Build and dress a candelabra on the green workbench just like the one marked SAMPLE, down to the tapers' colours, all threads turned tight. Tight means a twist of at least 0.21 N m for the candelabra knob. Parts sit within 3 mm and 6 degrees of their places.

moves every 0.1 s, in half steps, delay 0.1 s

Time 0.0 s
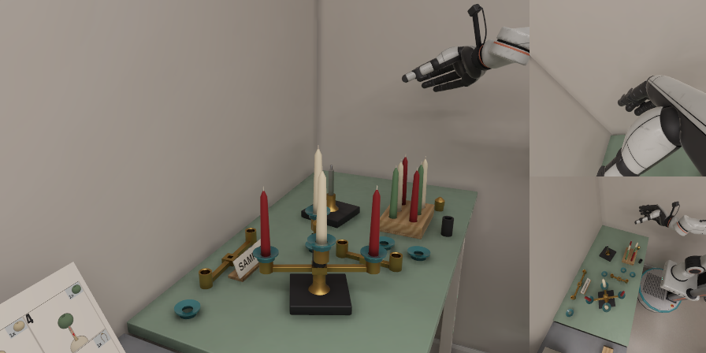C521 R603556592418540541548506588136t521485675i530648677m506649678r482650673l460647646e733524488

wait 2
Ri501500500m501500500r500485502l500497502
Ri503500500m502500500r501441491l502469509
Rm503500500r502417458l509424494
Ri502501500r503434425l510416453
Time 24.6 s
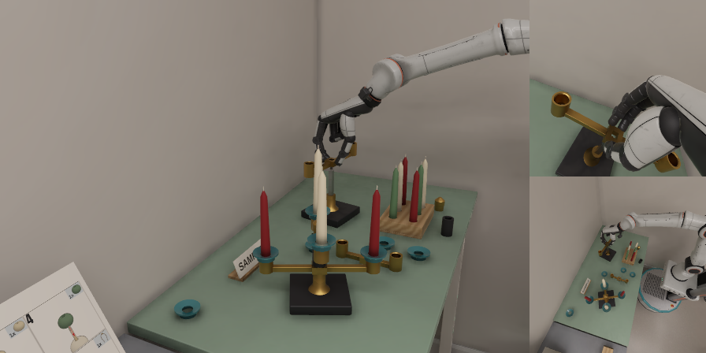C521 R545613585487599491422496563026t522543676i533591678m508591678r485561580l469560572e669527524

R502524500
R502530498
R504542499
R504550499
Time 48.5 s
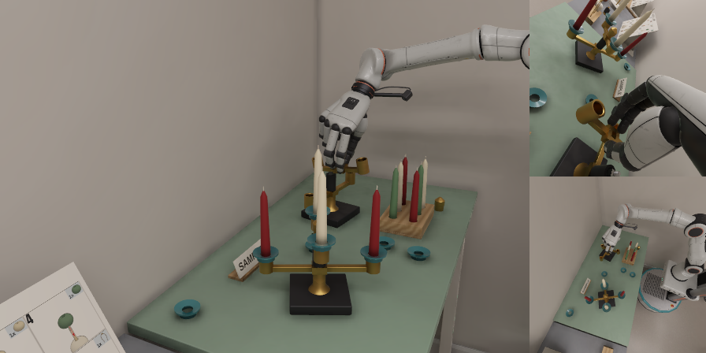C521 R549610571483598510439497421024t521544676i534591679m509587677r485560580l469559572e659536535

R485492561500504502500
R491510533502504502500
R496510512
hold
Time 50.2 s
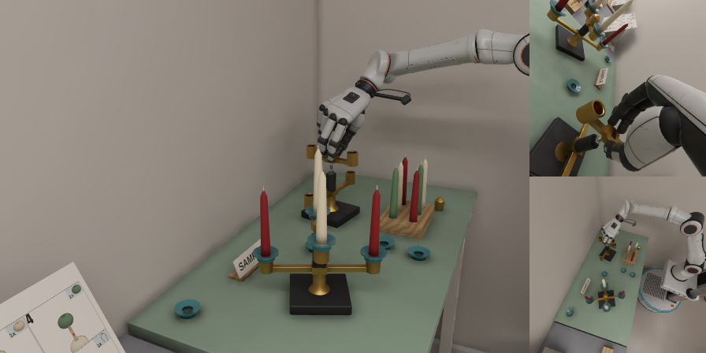C521 R546609585467594509436484425024t521543676i534590679m509587677r486561579l469559572e661537540

hold
hold
Rt504518495i498486495m500495498
hold
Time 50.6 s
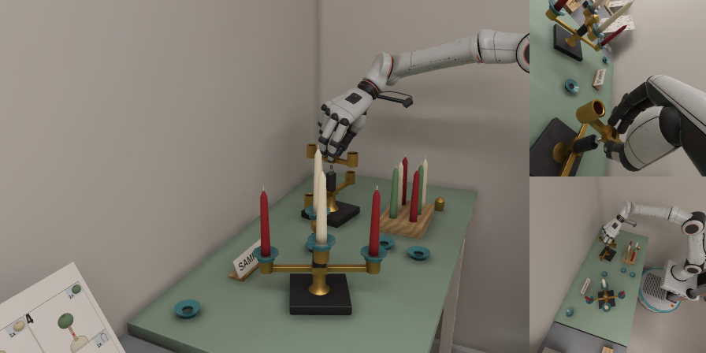C521 R546609585464593508437482425024t521543676i534590679m509587677r486561579l469559572e662537540

hold
R502496498
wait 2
R500504498504500501500
R500512498
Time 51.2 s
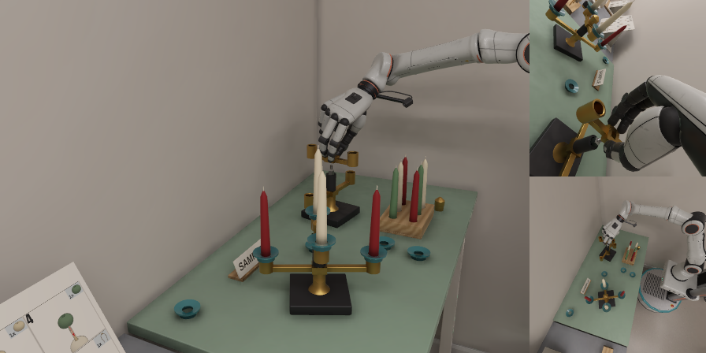C521 R546609584464593508437482425024t522543676i534590678m509587677r486561579l469559572e662537540

R500518498504500503500
R502522500
R502522500
R502520500500498500500
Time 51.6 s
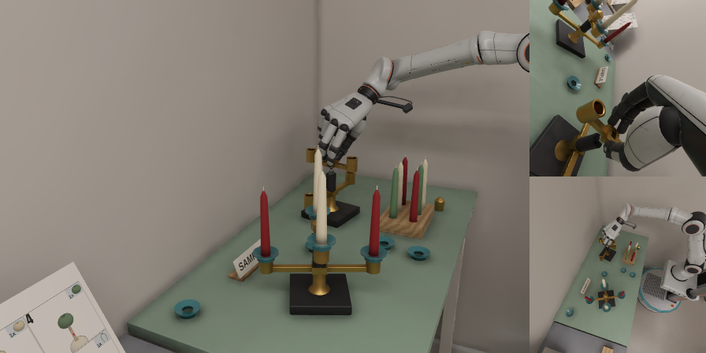C521 R545613584463592511437484424024t522543676i534590678m509587677r486561579l469559572e662537540

R502518498
R504516499500496500500
R502516498500492500500
R500516500498492500500m500496499
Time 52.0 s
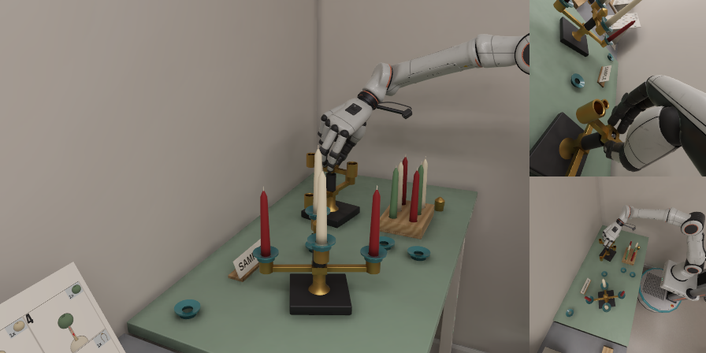C521 R546617585463592510438484423024t522543676i534590678m509587677r486561579l469559572e662537540

R500506498498494500500
hold
hold
R500500498500498500500
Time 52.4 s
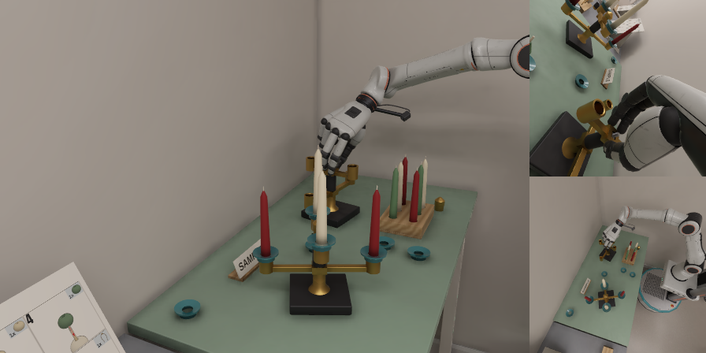C521 R546619585463593508441484421024t522543676i534590678m509587677r486561579l469559572e660539542

R500502498t502514496i498489497m500498499
R500500498500498500500t501505499i499496499m500499500
Rt500499500i500501500m500501500
Rt500499500i500501500m500502500
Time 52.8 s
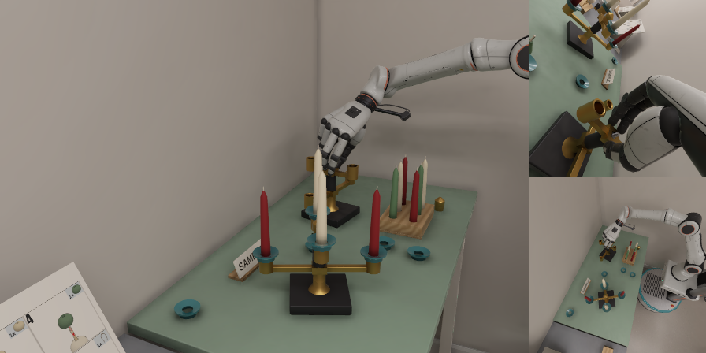C521 R546619585463592508442484420025t522542676i534591678m509586677r486561579l469559572e660540542

Rt500499500i500502500m500503500
Rt500498500i500502500m500503500
R502498498t500495500i500505500m500507501r500499502l500499502
Rt500492500i500506500m500509501
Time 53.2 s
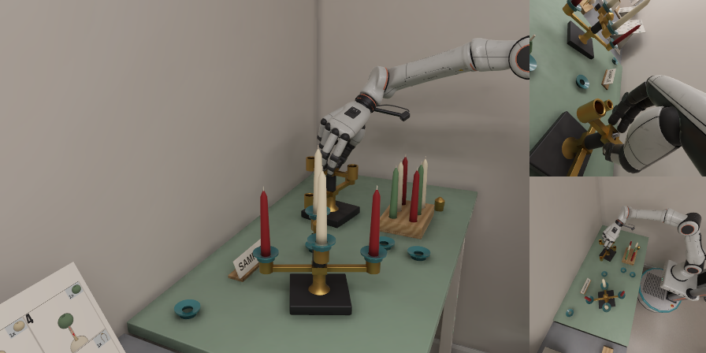C521 R545619585463593508442484420031t522539676i534593678m509590677r486561579l469559572e660540542

Rt500495500r500497508l501497507
Rt500499500m500504500r500498506l501498504
Rl501498507
R506486499r500500503l501499506
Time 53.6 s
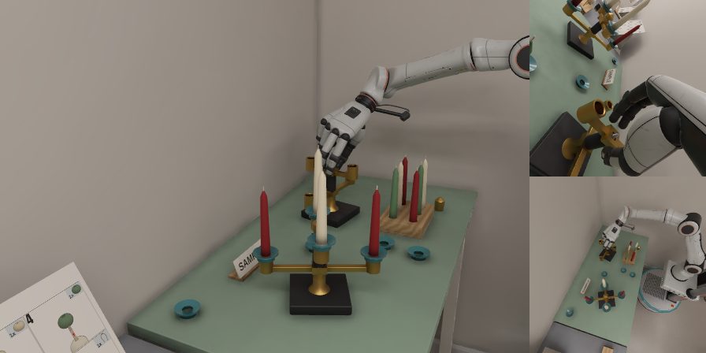C521 R545619584463593508442484420044t522533676i534599678m509599678r486558587l469556578e660540542

R512472498
R523456497r500500503
R531450498r500500503l500500501
R530454500r500500503
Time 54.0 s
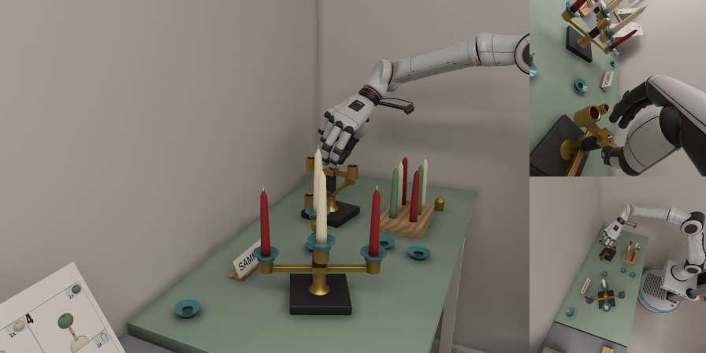C521 R549613584463592508442484420044t522534676i534599678m509599678r486558590l470555584e662537541

R524466501r500500503
R514482502
hold
R502498498
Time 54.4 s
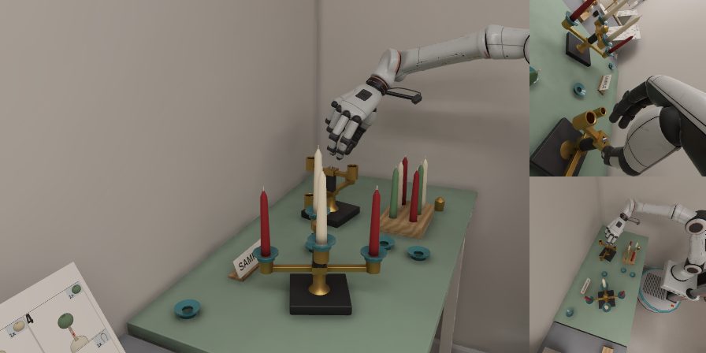C521 R553607584463592508442484420044t522534676i534599678m509599678r486558594l469555584e666534539

hold
hold
B501505500
B502516500
B504530500
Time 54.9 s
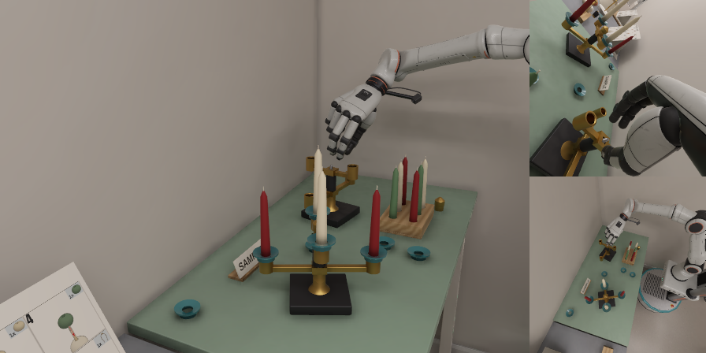C521 R553607584463592508442484420044t522534677i534599678m509599678r486558594l469555584e665534539

B506542500
B508551500
B509558500
B510560499
